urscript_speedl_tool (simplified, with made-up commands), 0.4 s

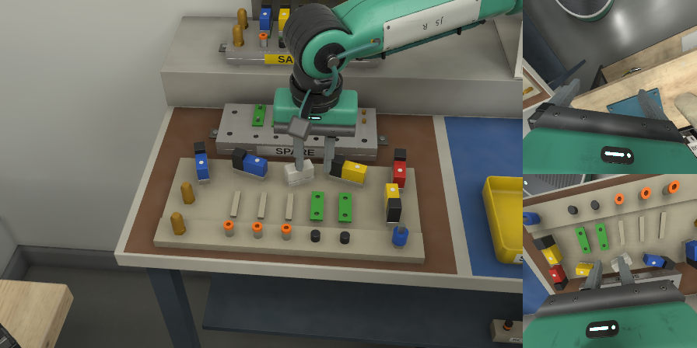R 49 576 581, 0 100 0, -99 0 11, 30. L -243 416 134, 0 100 0, -66 0 -75, 110. Base. Camera 636, -4 72 70, 100 5 0

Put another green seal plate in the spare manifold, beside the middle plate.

right: speedl(in_tool([0.081, -0.017, -0.001, 0.01, 0.00, -0.02]), a=5)
right: rq_move(186)
left: speedl(in_tool([0.000, 0.001, 0.000, 0.00, 0.00, 0.00]), a=5)
left: rq_move(0)
set_base([0.000, 0.000, 0.000])
